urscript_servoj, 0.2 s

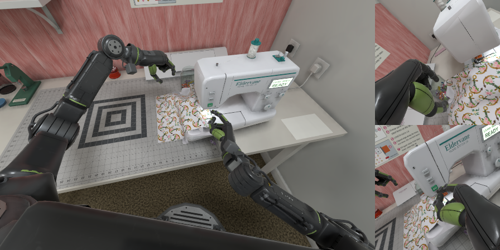R joints 16 33 -57 135 -26 -62 124, 410 -7 156, 48 78 -41, 87 -47 14, 0, tips 32 78 95, 29 110 121, 5 40 64, -10 37 59, -22 37 55. L joints 55 38 -33 85 80 -66 -30, 603 175 214, 24 -23 -94, -55 77 -32, 29, tips 15 -16 125, 15 -77 126, 6 -43 74, -10 -40 66, -21 -39 59. Torso joints 369. Base. Head 8 53. Camera 95 12 579, 59 9 -80, 15 -99 0
servoj([0.2718, 0.5712, -0.9930, 2.3640, -0.4494, -1.0769, 2.1586]) # right
rq_move(255) # right
set_thumb([0.032, 0.078, 0.095]) # right
set_index([0.029, 0.110, 0.121]) # right
set_middle([0.005, 0.040, 0.064]) # right
set_ring([-0.010, 0.037, 0.059]) # right
set_little([-0.022, 0.037, 0.055]) # right
servoj([0.9660, 0.6610, -0.5833, 1.4753, 1.4033, -1.1478, -0.5250]) # left
rq_move(178) # left
set_thumb([0.015, -0.016, 0.125]) # left
set_index([0.015, -0.077, 0.126]) # left
set_middle([0.006, -0.043, 0.074]) # left
set_ring([-0.010, -0.040, 0.066]) # left
set_little([-0.021, -0.039, 0.059]) # left
set_torso([0.369])
set_base([0.000, 0.000, 0.0000])
set_head([0.1471, 0.9280])

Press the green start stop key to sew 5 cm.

servoj([0.2724, 0.5705, -0.9926, 2.3623, -0.4490, -1.0772, 2.1589]) # right
set_index([0.029, 0.110, 0.122]) # right
servoj([0.8902, 0.7308, -0.5251, 1.5616, 1.4348, -1.1122, -0.4594]) # left
set_thumb([0.015, -0.016, 0.124]) # left
set_middle([0.006, -0.043, 0.075]) # left
set_base([0.000, 0.000, -0.0002])
set_head([0.1448, 0.9272])
